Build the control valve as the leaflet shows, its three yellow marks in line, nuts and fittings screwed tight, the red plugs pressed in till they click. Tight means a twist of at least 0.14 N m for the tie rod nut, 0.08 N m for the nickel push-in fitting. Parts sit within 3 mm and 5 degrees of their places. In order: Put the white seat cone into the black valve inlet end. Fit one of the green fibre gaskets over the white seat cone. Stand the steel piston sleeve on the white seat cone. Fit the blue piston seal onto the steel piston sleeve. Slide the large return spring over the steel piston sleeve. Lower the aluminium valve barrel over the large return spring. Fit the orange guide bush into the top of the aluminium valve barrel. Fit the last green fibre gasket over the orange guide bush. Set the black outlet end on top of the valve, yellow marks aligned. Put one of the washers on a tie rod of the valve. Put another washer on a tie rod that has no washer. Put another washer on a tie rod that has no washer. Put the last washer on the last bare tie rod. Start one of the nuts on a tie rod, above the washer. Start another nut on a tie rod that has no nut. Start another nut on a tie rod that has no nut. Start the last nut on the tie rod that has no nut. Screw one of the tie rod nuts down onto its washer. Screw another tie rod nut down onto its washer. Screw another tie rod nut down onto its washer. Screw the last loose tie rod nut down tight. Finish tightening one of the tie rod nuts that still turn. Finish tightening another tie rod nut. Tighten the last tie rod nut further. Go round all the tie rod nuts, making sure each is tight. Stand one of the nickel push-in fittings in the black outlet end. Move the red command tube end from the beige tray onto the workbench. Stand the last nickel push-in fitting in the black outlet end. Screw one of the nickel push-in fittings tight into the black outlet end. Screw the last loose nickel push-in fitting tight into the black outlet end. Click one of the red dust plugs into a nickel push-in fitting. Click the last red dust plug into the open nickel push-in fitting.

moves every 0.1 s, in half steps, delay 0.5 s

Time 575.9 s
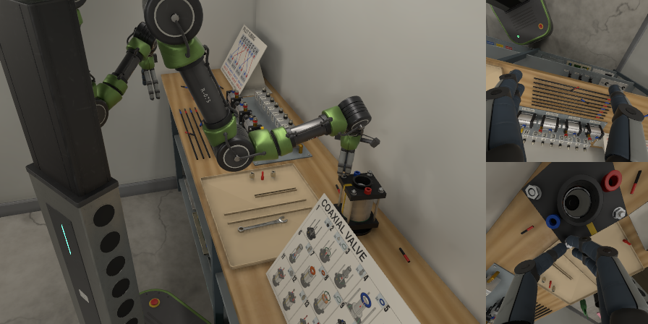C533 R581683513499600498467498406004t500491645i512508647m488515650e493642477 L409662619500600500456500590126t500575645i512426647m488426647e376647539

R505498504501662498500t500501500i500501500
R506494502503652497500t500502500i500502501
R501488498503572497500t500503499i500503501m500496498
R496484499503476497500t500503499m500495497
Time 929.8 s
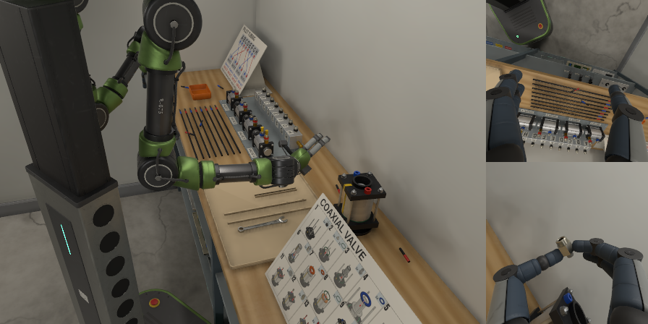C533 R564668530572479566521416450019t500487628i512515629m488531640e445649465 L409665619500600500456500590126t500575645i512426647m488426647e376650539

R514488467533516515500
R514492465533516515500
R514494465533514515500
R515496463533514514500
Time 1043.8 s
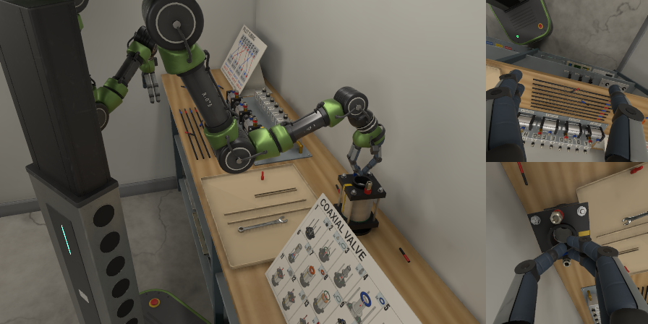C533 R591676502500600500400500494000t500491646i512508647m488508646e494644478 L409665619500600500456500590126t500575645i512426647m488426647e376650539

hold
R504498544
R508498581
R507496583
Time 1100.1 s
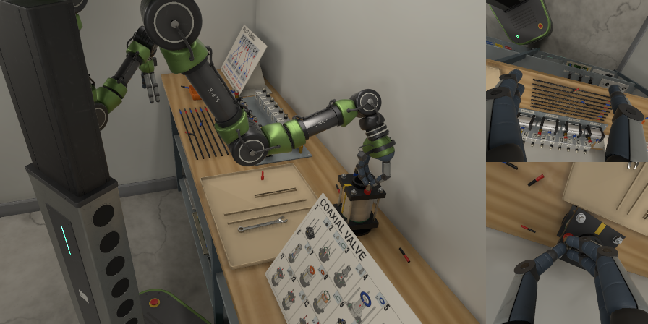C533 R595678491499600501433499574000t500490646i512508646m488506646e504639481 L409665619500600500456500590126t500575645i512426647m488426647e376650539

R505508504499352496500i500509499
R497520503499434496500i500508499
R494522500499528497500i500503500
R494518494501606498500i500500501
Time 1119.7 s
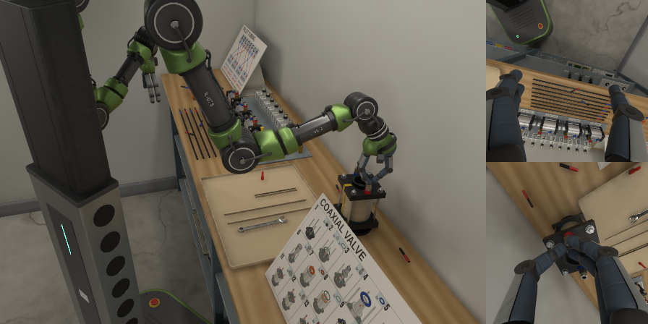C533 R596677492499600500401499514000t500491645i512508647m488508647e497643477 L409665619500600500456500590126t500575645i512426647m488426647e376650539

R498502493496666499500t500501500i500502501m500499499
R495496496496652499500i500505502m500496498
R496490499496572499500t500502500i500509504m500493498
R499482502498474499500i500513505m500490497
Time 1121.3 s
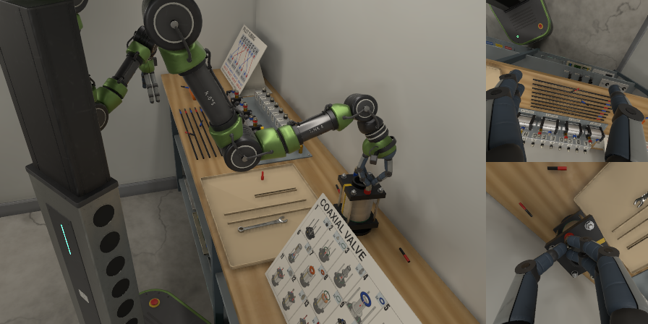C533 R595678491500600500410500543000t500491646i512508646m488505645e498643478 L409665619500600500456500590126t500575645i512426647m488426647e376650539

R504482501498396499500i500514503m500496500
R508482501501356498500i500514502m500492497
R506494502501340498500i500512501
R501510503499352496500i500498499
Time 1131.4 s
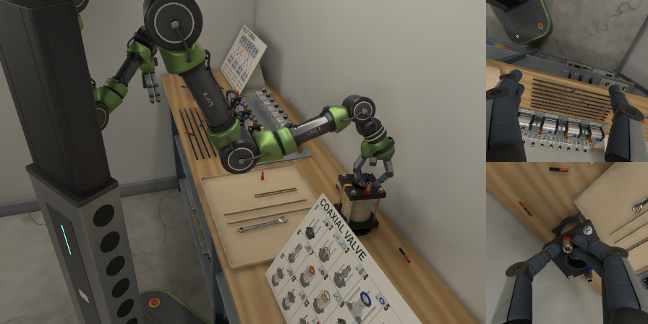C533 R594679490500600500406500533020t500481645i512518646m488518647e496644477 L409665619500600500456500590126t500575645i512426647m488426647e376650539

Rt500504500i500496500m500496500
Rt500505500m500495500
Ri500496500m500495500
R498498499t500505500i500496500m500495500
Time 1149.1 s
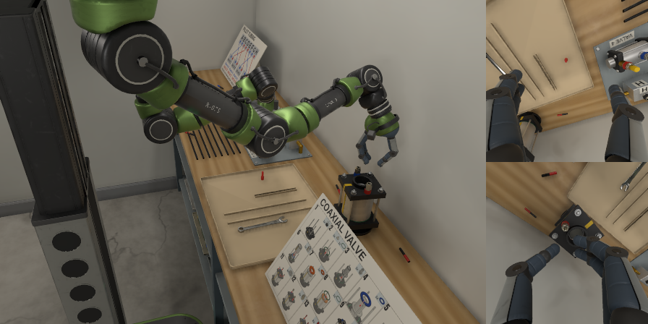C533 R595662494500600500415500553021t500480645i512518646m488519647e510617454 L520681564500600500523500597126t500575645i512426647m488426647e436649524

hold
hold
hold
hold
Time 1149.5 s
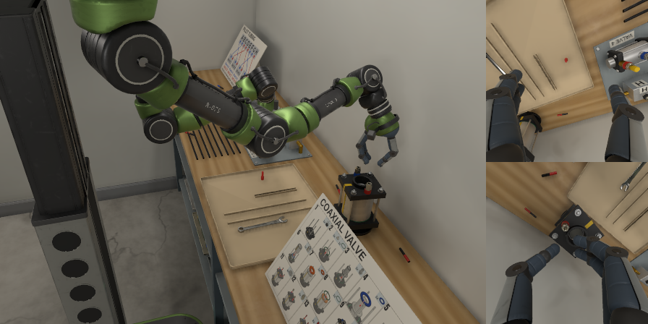C533 R595662494500600500415500553021t500480645i512518646m488519647e509617454 L520681564500600500523500597126t500575645i512426647m488426647e436649524

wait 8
L499516497500504500500t500497500i500504500m500504500
L499536496500510500500t500488500i500512500m500512500
L500572494500518500500t500488500i500512500m500512500
L500600494500526500500t500489500i500511500m500511500
L499622491501532498500t500489500i500511500m500511500
L499628491501534498500t500489500i500511500m500511500
L499612491501528498500t500489500i500511500m500511500
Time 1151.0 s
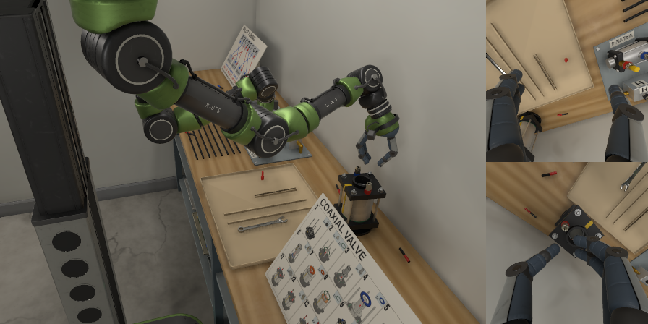C533 R595662494500600500415500553021t500480645i512518646m488519647e509617454 L520681564500600500524500597126t500575646i512427647m488427647e436649524

L498586493501522498500t500489500i500511500m500511500
L499552496t500489500i500511500m500511500
L499526496t500489500i500511500m500511500
L499510497t500489500i500512500m500512500
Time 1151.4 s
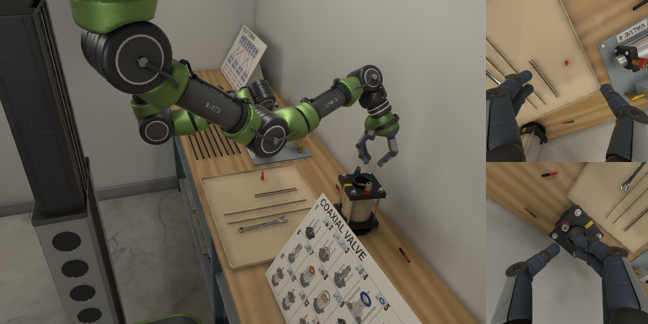C533 R595662494500600500415500553021t500480645i512518646m488519647e509617454 L520694563499600500535501594101t500560646i512442647m488442647e432649523

Lt500489500i500512500m500512500
Lt500488500i500512500m500512500
Lt500488500i500512500m500512500
Lt500487500i500513500m500513500
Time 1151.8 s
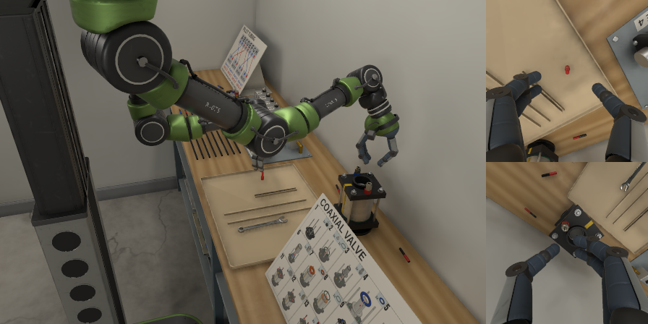C533 R595662494500600500415500553021t500480645i512518646m488519647e509617454 L521709562500600500547500588074t500546646i512455647m488455647e429650522

Lt500495499i500504499m500504499
Lt500486496i500511497m500511497
Lt500497499i500502499m500502499
Lt500488496i500510498m500510498
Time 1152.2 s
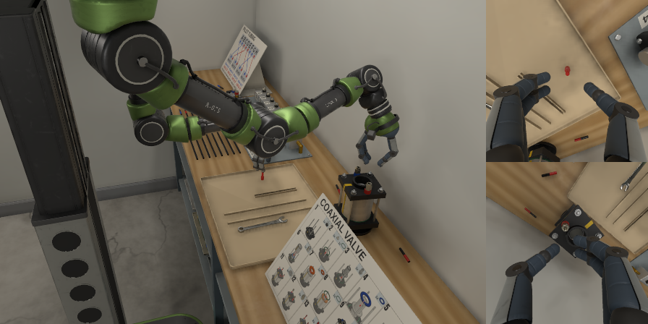C533 R595662494500600500415500553021t500480645i512518646m488519647e509617454 L521711562500600500548500588047t500533646i512469647m488469647e429650522

Lt500502501i500500501m500500501
Lt500496499i500503499m500503499
L499506497t500505503i500497502m500497502
L499514497500502500500
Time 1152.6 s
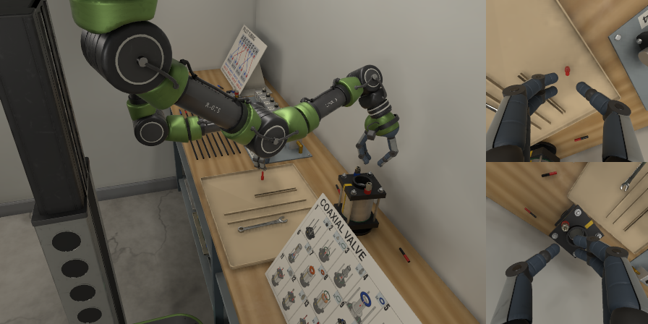C533 R595662494500600500415500553021t500480645i512518646m488519647e509617454 L521711562500600500548500588027t500523646i512478647m488478647e429650522

L499530497
L501540498i500499500m500499500
L499546497
L501544498
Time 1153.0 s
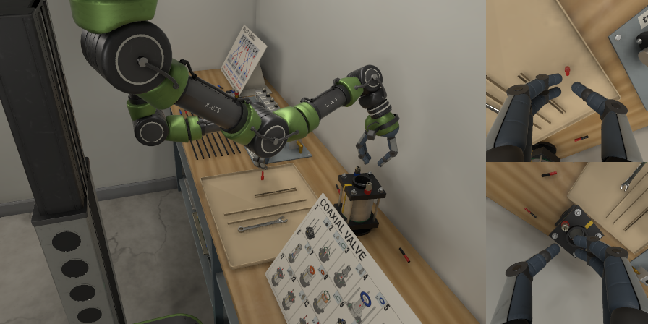C533 R595662494500600500415500553021t500480645i512518646m488519647e509617454 L521711562500600500548500588013t500515644i512485645m488485645e429650522

L499534497
L498522499
hold
hold
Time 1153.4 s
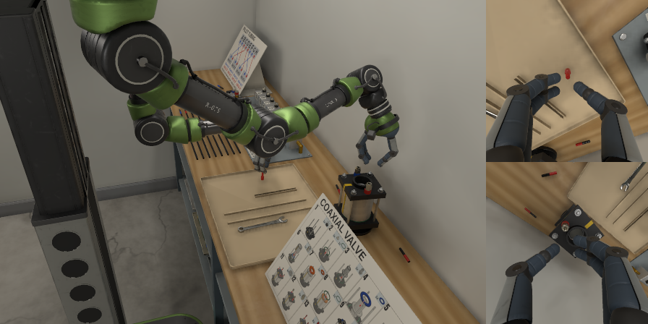C533 R595662494500600500415500553021t500480645i512518646m488519647e509617454 L521715562500600500549500587019t500519646i512482647m488482647e429650522

hold
hold
hold
hold
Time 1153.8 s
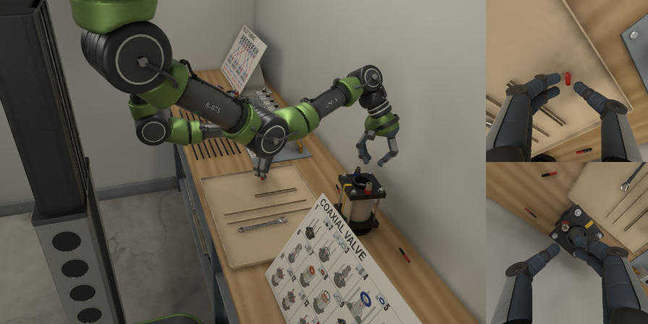C533 R595662494500600500415500553021t500480645i512518646m488519647e509617454 L521721562500600500549500587020t500519646i512482646m488482646e430650522

hold
Lt500494500i500505500m500505500
hold
Lt500494500
Lt500494500i500505500m500505500
Lt500494500i500505500m500505500
Lt500494500i500505500m500505500
Lt500495500i500505500m500505500
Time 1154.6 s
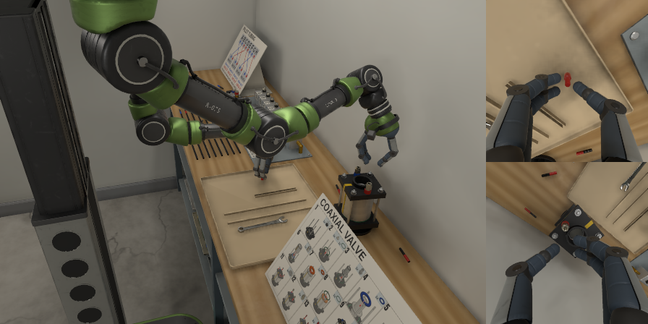C533 R595662494500600500415500553021t500480645i512518646m488519647e509617454 L521721562500600500549500587015t500516646i512484647m488484647e430650522

Lt500499499i500500499m500505500
Lt500497499i500502499m500501500
Lt500494497i500505498m500502499
Lt500491496i500508497m500503497
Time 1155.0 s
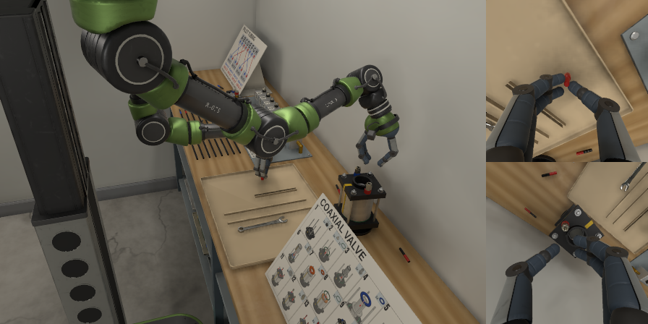C533 R595662494500600500415500553021t500480645i512518646m488519647e509617454 L521721562500600500549500587003t500509646i512489647m488489647e430650522

Lt500491496i500509497m500504498
Li500510496m500503498
L499496497
L499490497
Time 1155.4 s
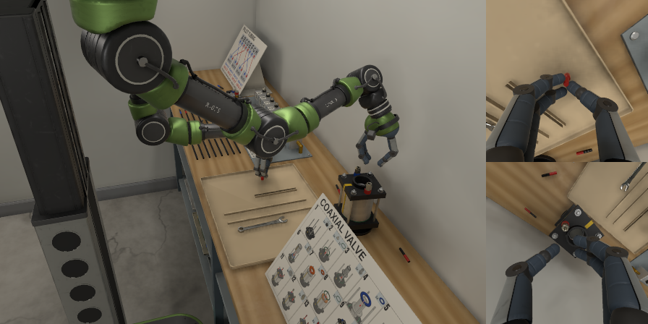C533 R595662494500600500415500553021t500480645i512518646m488519647e509617454 L521721562500600500549500587000t500508646i512489647m488494647e430650522

L499482497
L498472499
L498464499
L498464499
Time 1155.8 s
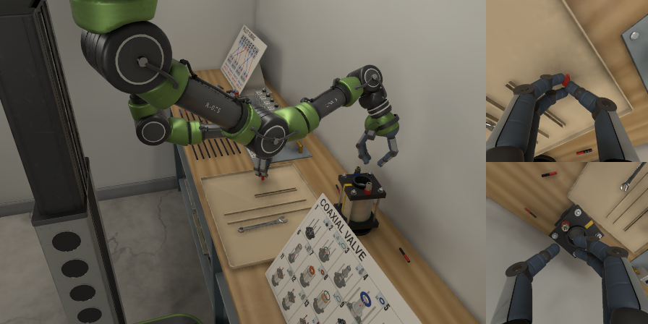C533 R595662494500600500415500553021t500480645i512518646m488519647e509617454 L521721562500600500549500587000t500505645i512489647m488495645e430650522

L499468497
L499478497
hold
hold
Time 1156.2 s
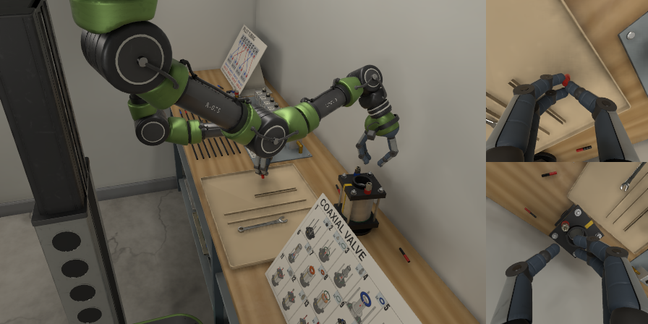C533 R595662494500600500415500553021t500480645i512518646m488519647e509617454 L521719562500600500549500587000t500505645i512489647m488496645e430650522

hold
hold
R498492499t500499500i500502500m500501500 L498490499
R496486499 L499482497
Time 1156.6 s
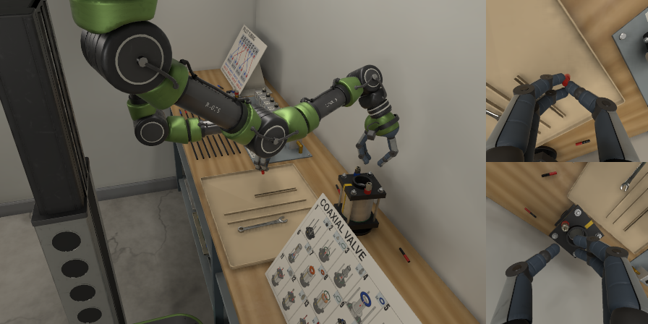C533 R595662494500600500415500553021t500480645i512518646m488519647e509617454 L521714562500600500549500587000t500505645i512489647m488496645e429650522

R492480504505500504500 L500468494494498498500t500494498i500511496
R482478508510500508500t500499500 L504456484487492493500
R467490520522500516500 L511448470471484485500
R451506531534502525500 L519448454454476479500
R431524543547504534500 L528448440439470474500
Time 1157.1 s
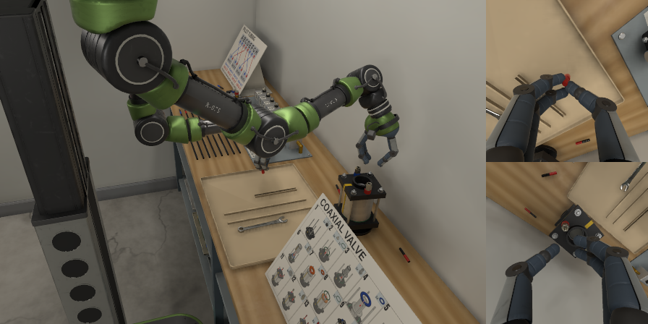C533 R595662494500600500415500553022t500480645i512519646m488519647e510617454 L521713562500600500549500587000t500505645i512489647m488496645e429650522

R417532553555504541500 L534444434430466471500
R407532558562504548500 L537436433424464469500
R404524561565504551500 L538424435423466470500
R401512558566504553500 L536412441423468470500
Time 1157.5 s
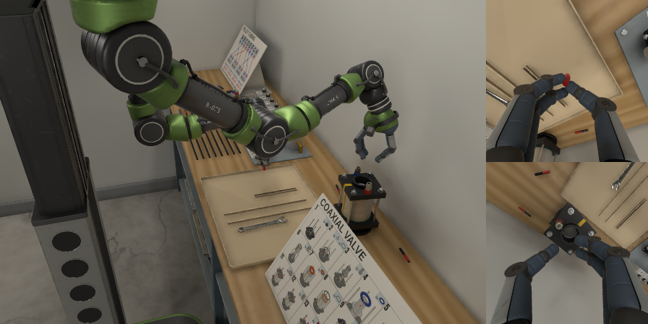C533 R593659496496600505415495553024t500479645i512520646m488520647e510617454 L522708560503600494546504589000t500506645i512489647m488496645e429650522

R401498556565506555500 L535400444423470472500
R404482548565506555500 L530386451423474472500
R406468543565506557500 L524374458421476472500
R411452534563504556500 L519362464421480472500
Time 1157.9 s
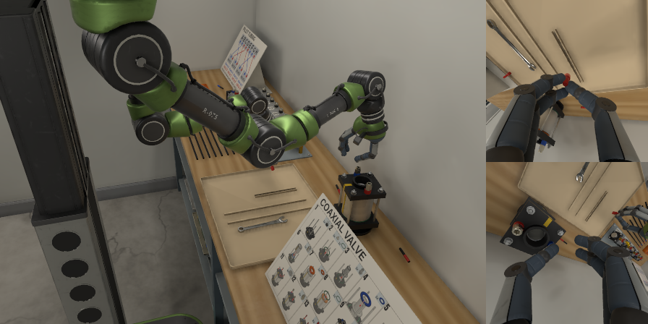C533 R580664506475591534422460548024t500479646i512520646m488520647e508621450 L528699549524588460531532589000t500506646i512489647m488496645e429650523

R417440525563504556500 L513356471420484474500
R424432515560502553500 L504352478424488475500
R436430507556502550500 L497358486430490477500
R451438501546502542500 L492380493443494482500
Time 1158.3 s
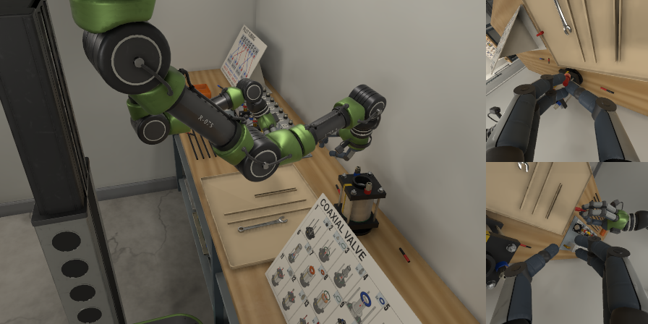C533 R565663515454564562439427530024t500479646i512520646m488520647e505626444 L534683540544561434525562574000t500506646i512489647m488496645e429650524

R463450497535502532500 L491410495458498487500
R478466496522500521500 L494444498474500491500
hold
hold
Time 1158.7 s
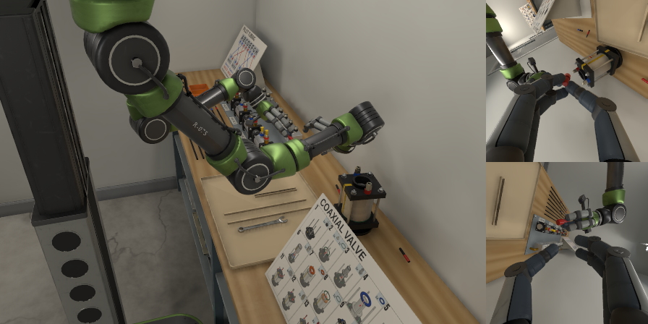C533 R552654520443526578464407504024t500479646i512520646m488520647e501631439 L536660535557524421529584546000t500506646i512489647m488496645e428650525

hold
hold
hold
hold
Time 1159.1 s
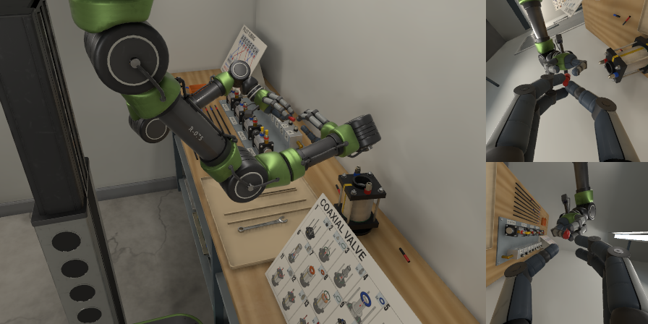C533 R546646520441502581479403487024t500479646i512520646m488520647e498634436 L536646534559502420535590528000t500506646i512489647m488496645e428650525

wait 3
R496500505502496501500
R493500513504490501500
R487500523505484504500
R483502530507482505500
R477500534
R473500533
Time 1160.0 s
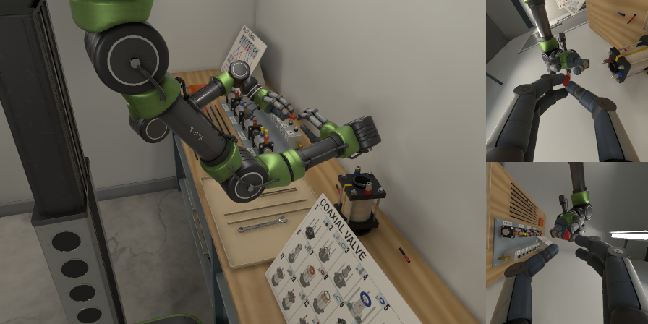C533 R546646520440500580481403486024t500479646i512520646m488520647e498634436 L536645535559500419536590526000t500506646i512489647m488496645e428650525

R473496527
R479496518 Lt500494497i500511495
hold
hold
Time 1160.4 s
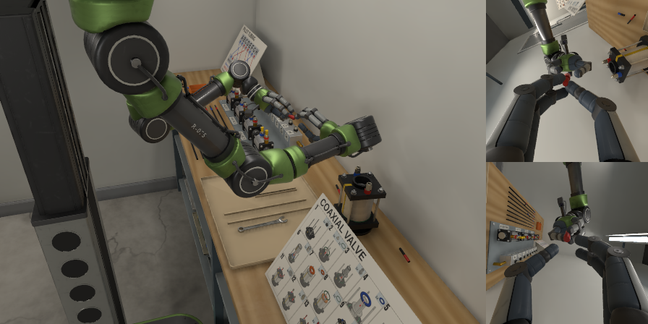C533 R545646523435497576483403482024t500479646i512520646m488520647e501632438 L536645534559500419536590526000t500506646i512489647m488496645e428650525

hold
hold
hold
hold
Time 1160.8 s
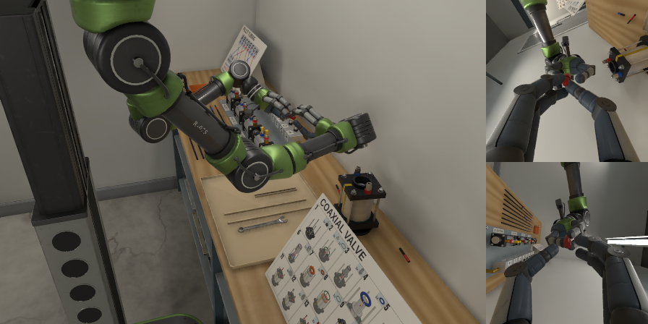C533 R542646527433496574485403481024t500479646i512520646m488520647e500631441 L536645535559500419536590526000t500506646i512489647m488496645e428650525

Rt500504500i500497500m500496500
Rt500505500i500496500m500495500
Rt500505500m500495500
Rt500505500i500496500m500495500
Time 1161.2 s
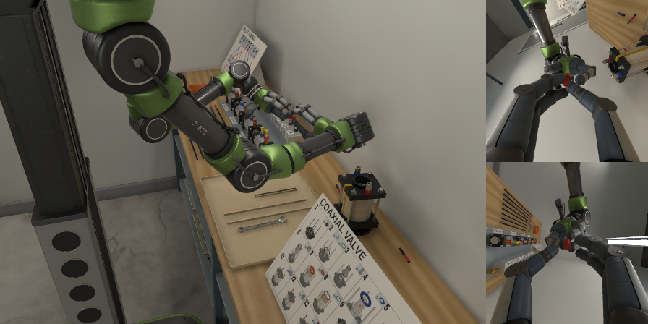C533 R541646528433496574485403481024t500479646i512520646m488520647e500631441 L536645535559500419536590526000t500506645i512490647m488496645e428650525

Rt500505500i500496500m500495500
Rt500505500i500496500m500495500
Rt500505500i500496500m500495500
Rt500505500i500496500m500495500
Rt500500499i500501500m500495500
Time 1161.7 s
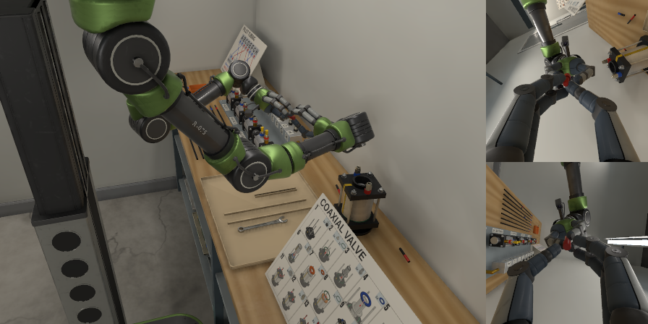C533 R541646528433496574485403481016t500483646i512517646m488516647e500631441 L536645535559500419536590526000t500506645i512490647m488496645e428650525

Rt500502500i500499500m500499500
Rt500505497i500496498m500497498
Rt500510496i500492497m500495497
Rt500511495i500490496m500493496
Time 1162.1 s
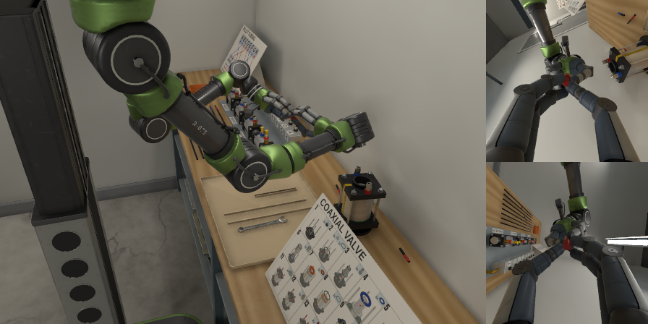C533 R541646528433496574485403481007t500488646i512513646m488511647e500631441 L536645535559500419536590526000t500506645i512490647m488496645e428650525

Rm500495498
Rt500508497
hold
Ri500489496
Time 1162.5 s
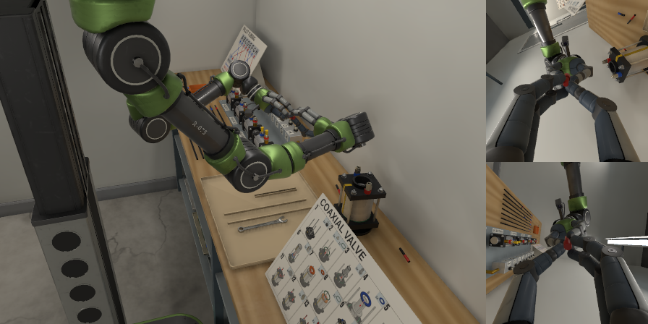C533 R541646528433496574485403481003t500490646i512513647m488507646e500631441 L536645535559500419536590526000t500506645i512490647m488496645e428650525

hold
Lt500495498i500509496m500501500
Lt500497499i500506498m500499501
Lt500498499m500498501
Lt500498499i500505498m500499500
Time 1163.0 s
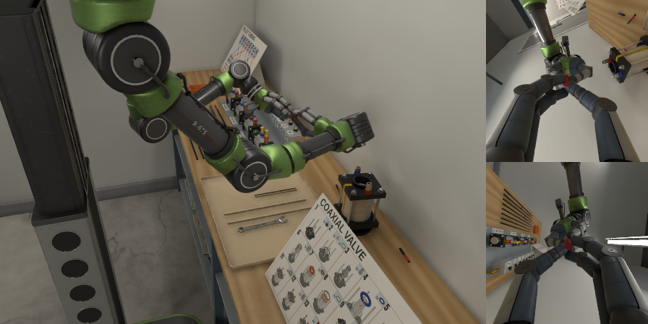C533 R541646528433496574485403481000t500492645i512513647m488502644e500631441 L536645535559500419536590526000t500506645i512490647m488496644e428650525

Lt500499500i500502500m500500499
Lt500501500i500499500
Lt500502500i500498500m500499500
Lt500503499i500497499m500497500
Lt500505500i500496500m500495501
Lt500513500i500491499m500490501
Lt500515500i500494500m500491501
Li500498500m500492501
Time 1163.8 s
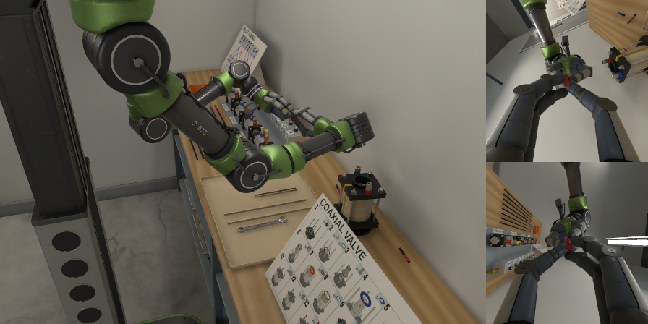C533 R541646528433496574485403481000t500492645i512513647m488502644e500631441 L536645535559500419536590526000t500507646i512489647m488495645e428650525

Lt500503500
L496498499t500498501
R502500494 L492498504
R505500491 L488498509t500498500
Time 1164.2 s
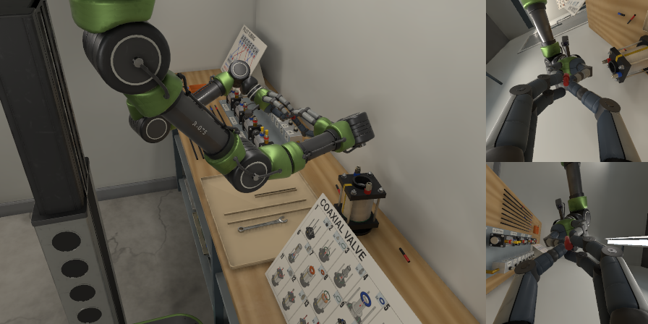C533 R541646528433496574485403481000t500492645i512513647m488502644e500631441 L536645535559500419536590526007t500511645i512484647m488490645e428650525

R510500484 L485500518499498504500
R513502481501500498500 L486500522494498506500
R519506477498498493500 L502504513484494515500
R521510476498498489500 L522508499474490525500
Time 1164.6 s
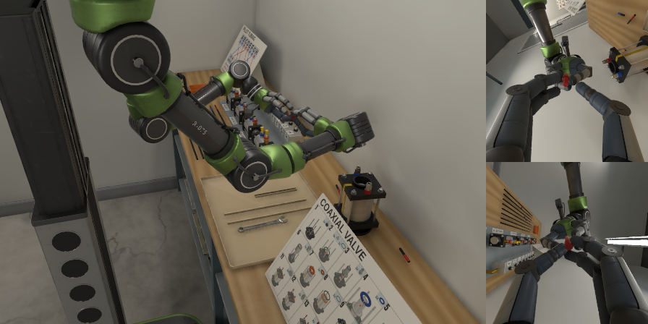C533 R541646528433496574485403481000t500492645i512513647m488502644e500631441 L536645535559500419536590526022t500521645i512482647m488483646e428650525

R525520477494498481500 L545514480466486537500
R526532480490498473500 L560520468461482543500
R529540485488496464500t500507497i500488495 L568526459459480549500
R529544485484494456500 L569530455458478551500
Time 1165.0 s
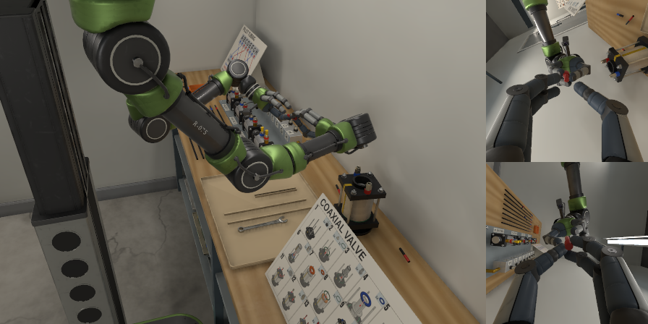C533 R542646527433496574485403481000t500492645i512513647m488502644e501631440 L534646537560500420534590526020t500519645i512482647m488482646e428650526

R531546486481492451500 L566536452460478553500
R533548484481490446500 L563540448461478556500
R538548482479488446500 L562546446465476557500
R542546479479488446500 L560550441466476560500
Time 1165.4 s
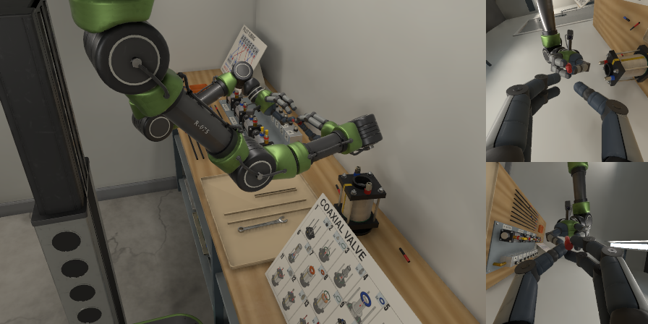C533 R546649524432503574477404483000t500492645i512513647m488502644e503630440 L539647536565498424518598512020t500519645i512482647m488482646e431649527

R544544478477488447500 L556554433470474561500
R546540478477486447500t500509496i500490497 L552558425471474564500t500499501
R548536479475486446500 L546564414472474566500
R550532480475484446500 L538570405472472571500t500504503
